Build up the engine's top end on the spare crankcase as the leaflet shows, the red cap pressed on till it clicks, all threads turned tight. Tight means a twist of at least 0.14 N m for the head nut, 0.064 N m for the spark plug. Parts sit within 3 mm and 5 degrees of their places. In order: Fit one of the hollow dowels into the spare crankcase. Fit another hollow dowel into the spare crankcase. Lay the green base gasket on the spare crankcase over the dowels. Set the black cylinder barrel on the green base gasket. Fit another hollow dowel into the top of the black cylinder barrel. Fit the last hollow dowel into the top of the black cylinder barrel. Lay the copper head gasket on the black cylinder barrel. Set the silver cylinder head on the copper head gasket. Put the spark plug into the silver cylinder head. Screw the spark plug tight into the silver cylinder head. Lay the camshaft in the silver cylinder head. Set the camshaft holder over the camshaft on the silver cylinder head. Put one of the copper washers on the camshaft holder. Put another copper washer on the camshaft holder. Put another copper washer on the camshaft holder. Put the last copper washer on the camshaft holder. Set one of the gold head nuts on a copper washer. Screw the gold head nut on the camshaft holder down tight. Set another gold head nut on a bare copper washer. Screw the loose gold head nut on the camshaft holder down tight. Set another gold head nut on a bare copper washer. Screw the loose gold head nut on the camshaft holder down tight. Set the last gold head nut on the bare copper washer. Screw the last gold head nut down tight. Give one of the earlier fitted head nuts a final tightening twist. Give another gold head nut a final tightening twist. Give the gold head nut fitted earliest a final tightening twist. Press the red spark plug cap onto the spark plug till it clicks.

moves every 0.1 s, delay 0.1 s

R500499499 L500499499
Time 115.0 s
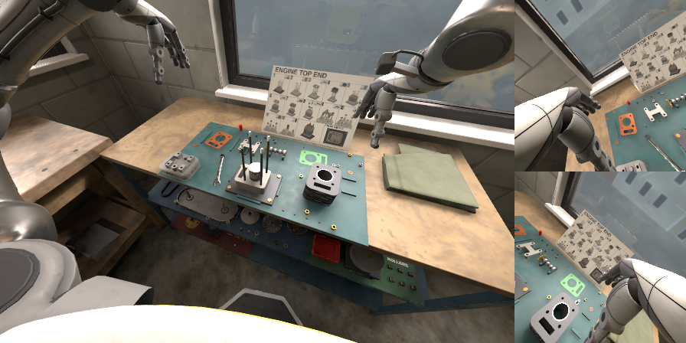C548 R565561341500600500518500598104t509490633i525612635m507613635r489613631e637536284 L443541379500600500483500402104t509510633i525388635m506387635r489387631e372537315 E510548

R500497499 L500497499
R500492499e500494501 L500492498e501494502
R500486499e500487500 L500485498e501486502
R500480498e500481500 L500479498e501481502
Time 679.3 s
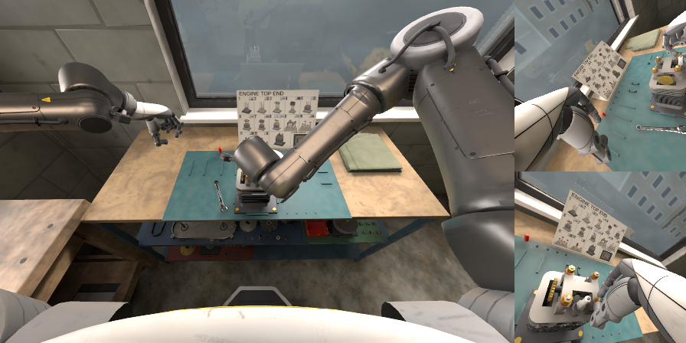C550 R507616342500600503551497586001t518538622i519563623m507547570r489545562e571526335 L428594364500600500442500419013t516470623i518428624m507453580r489456571e356524279 E500550

R502499499500456500500i501500500e540496491
R503499499500453500500t500499500
R502499499500452501500t500499500i500501500e550498483
R502500499500452501500t500502499i499500500m500500509r500499507
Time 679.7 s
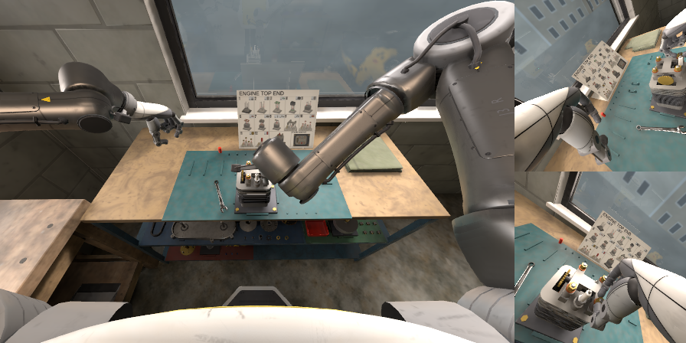C550 R506615343500600503492497600003t517535623i520563623m507547571r489544564e588524330 L428593364500600500442500419013t516470623i518428624m507453580r489456571e355524279 E500550

R502499500500452501500t501506499i500497499m500500507r500500506e546496479
R502499500500461501500t501509498i501493498m500501502r500501502
R502499500499495502500t501509497i501493497m500500497r500500497
R501499500499529502500t501508497i501493497r500500497e482507510
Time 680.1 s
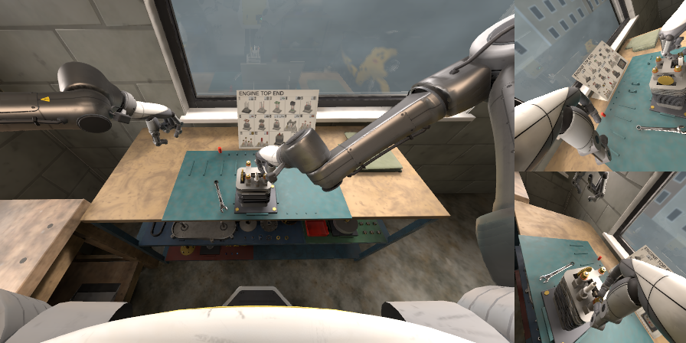C550 R506615343499600503438497579001t518538622i519562623m507547576r489544568e600523324 L427593364500600500442500419013t516470623i518428624m507453580r489456571e355524279 E500550

R500499499500545501500t501508498m500500497r500500497
R500499499500547500500t501508498m500500497r500500497e454503519
R500499499500548499500t501508497m500500497r500501497
R500499498501548499500t501508497m500500497r500501497e445501515
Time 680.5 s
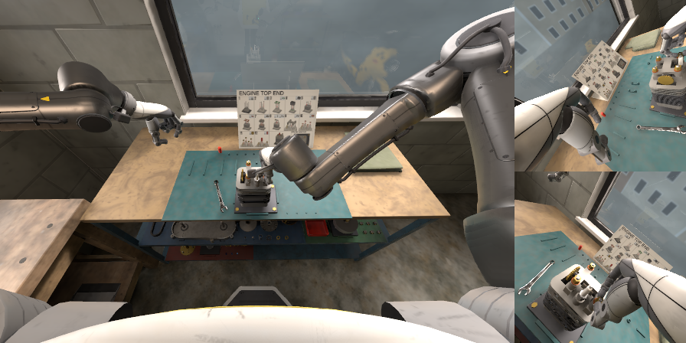C550 R507615343498600502496498600001t517537623i519562623m507547572r489544564e584525332 L427593364500600500442500419013t516470623i518428624m507453580r489456571e355524279 E500550

R500499498501548499500t501507497i501495498m500500497r500501497
R500499499500539499500t500505499i500496499m500500498r500500499
R500499499500506498500t500501500i500499500m500500501r500500501
R501499499500472499500t500499500i500500499m500500502r500499502e519495495
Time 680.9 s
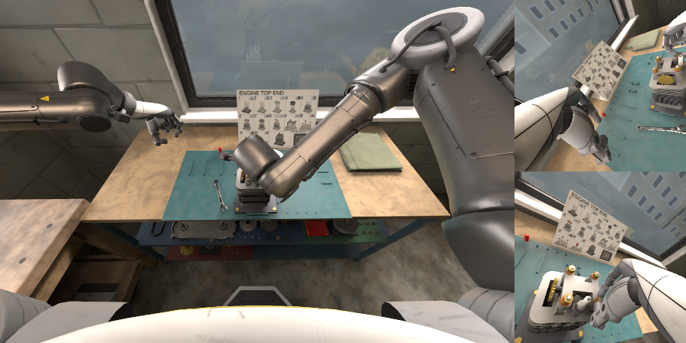C550 R507615342500600503551497586001t517537622i519562624m507547569r489545562e572526335 L428593364500600500442500419013t516470623i518428624m507453580r489456571e356524278 E500550

R502499499500456500500i500500499
R502499499500452500500t500499500i500500499e546497487
R502500499500452500500t500499500i500501500
R502499499500456501500t500497500i500503500e547499482
